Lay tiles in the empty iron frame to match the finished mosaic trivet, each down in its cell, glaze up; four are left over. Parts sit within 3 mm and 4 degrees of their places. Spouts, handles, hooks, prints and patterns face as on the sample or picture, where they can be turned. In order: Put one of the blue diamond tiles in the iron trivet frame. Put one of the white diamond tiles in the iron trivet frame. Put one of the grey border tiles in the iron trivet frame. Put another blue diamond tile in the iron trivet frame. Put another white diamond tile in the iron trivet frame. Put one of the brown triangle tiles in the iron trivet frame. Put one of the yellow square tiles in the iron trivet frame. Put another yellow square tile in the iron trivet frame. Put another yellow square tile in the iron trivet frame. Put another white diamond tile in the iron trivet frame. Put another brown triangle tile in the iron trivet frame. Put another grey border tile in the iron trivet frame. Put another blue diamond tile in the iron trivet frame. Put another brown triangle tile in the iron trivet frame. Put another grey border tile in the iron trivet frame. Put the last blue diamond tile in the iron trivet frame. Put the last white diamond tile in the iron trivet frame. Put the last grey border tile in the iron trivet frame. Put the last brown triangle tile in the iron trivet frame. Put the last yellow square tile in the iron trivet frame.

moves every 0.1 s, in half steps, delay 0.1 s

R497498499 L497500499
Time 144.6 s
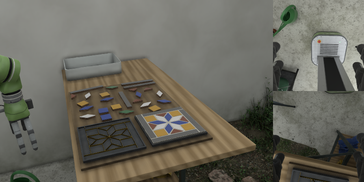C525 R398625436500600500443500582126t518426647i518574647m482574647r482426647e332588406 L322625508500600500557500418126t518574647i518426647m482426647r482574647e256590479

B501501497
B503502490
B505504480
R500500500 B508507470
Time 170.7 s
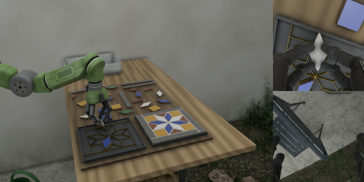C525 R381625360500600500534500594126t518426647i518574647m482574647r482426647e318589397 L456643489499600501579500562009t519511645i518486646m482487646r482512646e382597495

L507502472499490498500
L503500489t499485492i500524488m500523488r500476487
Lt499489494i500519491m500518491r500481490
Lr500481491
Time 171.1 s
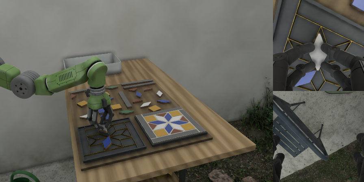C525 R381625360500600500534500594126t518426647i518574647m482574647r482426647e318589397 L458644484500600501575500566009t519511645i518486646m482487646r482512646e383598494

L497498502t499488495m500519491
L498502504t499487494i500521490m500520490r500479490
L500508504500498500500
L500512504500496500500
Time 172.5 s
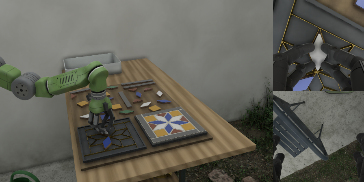C525 R381625360500600500534500594126t518426647i518574647m482574647r482426647e318589397 L458648484500600501574500567009t519511645i518486646m482487646r482512646e383599494

Lt499508501i500496500m500495500r500505500
Lt499511502i500492501m500491501r500510501
Lt500511502i500490502m500489502r500511502
Lt500505501i500494501m500494501r500507501
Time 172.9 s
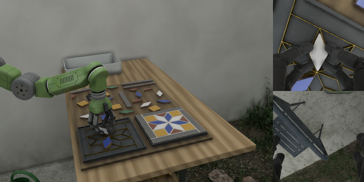C525 R381625360500600500534500594126t518426647i518574647m482574647r482426647e318589397 L458649484500600500574500567022t518520647i518481646m482482646r482518646e383599494

Lt500501500i500498500r500502500
hold
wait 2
L497494499
L497488499
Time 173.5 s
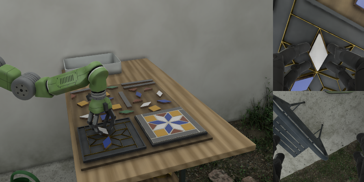C525 R381625360500600500534500594126t518426647i518574647m482574647r482426647e318589397 L458649484500600500574500567028t518522647i518478647m482478647r482522647e382599494

L495482510500496500500
L489476528500488500500
L480474552500480500500
L469480580500474500500
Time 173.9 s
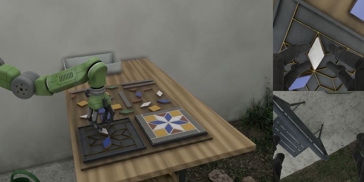C525 R381625360500600500534500594126t518426647i518574647m482574647r482426647e318589397 L456644490500600500568499573028t518522647i518478647m482478647r482522647e381599496

L463488600500470500500
L460496607500470500500
L460500607500470500500
L462500606501470502500
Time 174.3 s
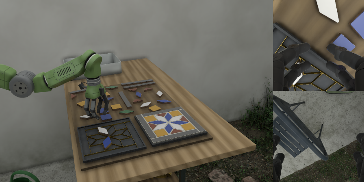C525 R381625360500600500534500594126t518426647i518574647m482574647r482426647e318589397 L449643509501600500553500585028t518522647i518478647m482478647r482522647e375601503

L461500604501470502500
L461498604501470502500
L461498604500470500500
L462498606500470500500
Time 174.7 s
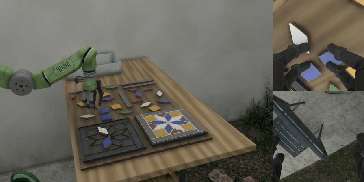C525 R381625360500600500534500594126t518426647i518574647m482574647r482426647e318589397 L441643532500600500532500595028t518522647i518478647m482478647r482522647e370602510

L461500604501468502500
L463500603501468502500
L463498603503470501500
L461498604502470499500
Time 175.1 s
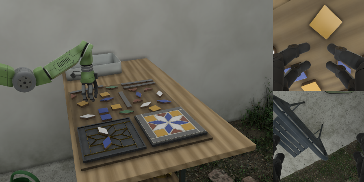C525 R381625360500600500534500594126t518426647i518574647m482574647r482426647e319589397 L432643557500600499507501600028t518522647i518478647m482478647r482522647e368601520

L461498604502470499500
L461498604501470502500
L461500604501470502500
L461504604502470499500
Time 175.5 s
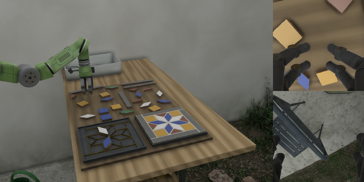C525 R381625360500600500534500594126t518426647i518574647m482574647r482426647e319589397 L425643577500600499487501599028t518522647i518478647m482478647r482522647e368600528

L462508599502470499500
L466512589503470501500
L471512572503472501500
L478510549502478499500
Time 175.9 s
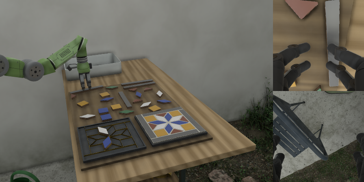C525 R381625360500600500534500594126t518426647i518574647m482574647r482426647e319589397 L418645597500600499466501594028t518522647i518478647m482478647r482522647e369598539

L486506527502486499500
hold
hold
hold
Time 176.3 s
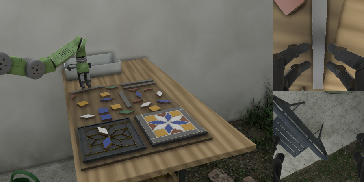C525 R381625360500600500534500594126t518426647i518574647m482574647r482426647e319589397 L416647603500600500458500591028t518522647i518478647m482478647r482522647e368597543

hold
L498508501
L498520501500498500500
L500522500
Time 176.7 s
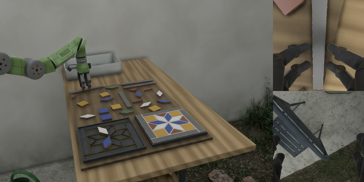C525 R381625360500600500534500594126t518426647i518574647m482574647r482426647e319589397 L416648603500600500458500591028t518522647i518478647m482478647r482522647e368597543

L499516498
hold
L496500498
hold
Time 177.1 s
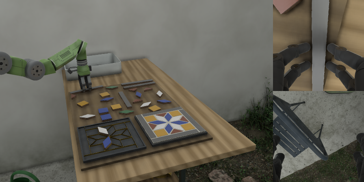C525 R381625360500600500534500594126t518426647i518574647m482574647r482426647e319589397 L416651603500600500457500590028t518522647i518478647m482478647r482522647e368598543

hold
Lt500497500i500503500m500503500r500497500
Lt500494500i500505500m500505500r500495500
Li500505500m500505500r500495500
Lt500499500i500505500m500505500r500495500
Lt500497499i500503499m500503499r500497499
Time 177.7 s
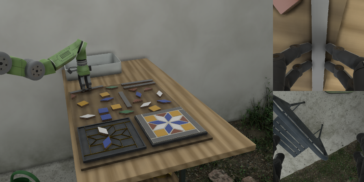C525 R381625360500600500534500594126t518426647i518574647m482574647r482426647e319589397 L416651603500600500457500590021t518518647i518481647m482481647r482519647e368598543

Lt500492497i500509496m500509496r500491496
Lt500487495i500515494m500515494r500484494
Lt500487495i500516493m500516493r500483493
Lt500493498i500509497m500509497r500491497
Lt500495498i500507498m500507498r500494498
Li500505498m500505498r500495498
